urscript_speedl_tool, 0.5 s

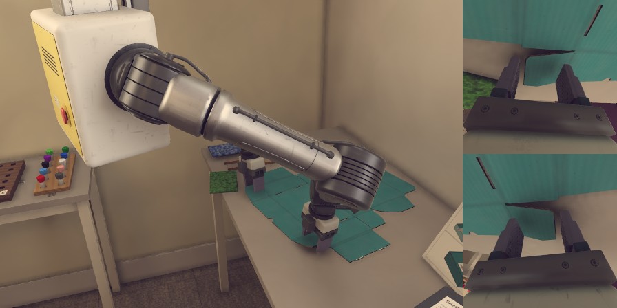R 195 736 942, -9 98 17, 45 19 -88, 56. L 39 736 1252, 8 98 -17, 44 -19 -88, 56. Base. Camera 1565, -3 44 90, 100 6 0

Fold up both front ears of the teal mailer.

speedl(in_tool([0.001, -0.006, 0.014, 0.22, 0.01, 0.00]), a=5) # right
rq_move(147) # right
speedl(in_tool([0.001, 0.007, 0.013, -0.22, 0.01, 0.00]), a=5) # left
rq_move(147) # left
set_base([0.000, 0.000, 0.000])
